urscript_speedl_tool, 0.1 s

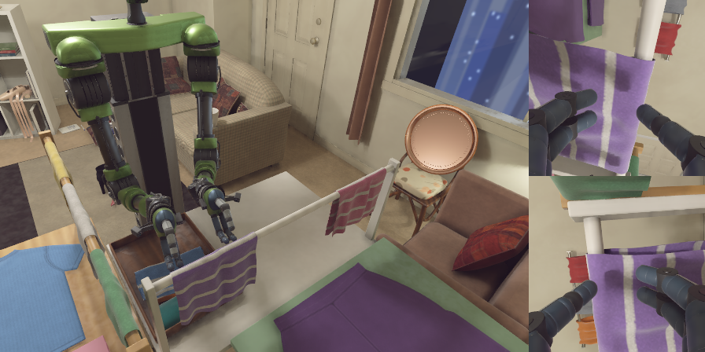R -189 660 537, 41 16 -90, -9 99 14, 37, tips 0 -28 146, 12 26 147, -12 26 147. L -62 661 633, 45 16 -88, 10 -99 -13, 37, tips 0 28 146, 12 -27 147, -12 -26 147. Base. Camera 1004, 3 59 80, 100 -5 0

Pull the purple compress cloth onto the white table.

speedl(in_tool([-0.001, -0.003, 0.004, 0.00, 0.00, 0.00]), a=5) # right
rq_move(180) # right
set_thumb([0.000, 0.000, 0.000]) # right
set_index([0.000, 0.000, 0.000]) # right
set_middle([0.000, 0.000, 0.000]) # right
speedl(in_tool([0.001, 0.004, 0.001, 0.00, 0.00, 0.00]), a=5) # left
rq_move(180) # left
set_thumb([0.000, 0.000, 0.000]) # left
set_index([0.000, 0.000, 0.000]) # left
set_middle([0.000, 0.000, 0.000]) # left
set_base([0.000, 0.000, 0.00])
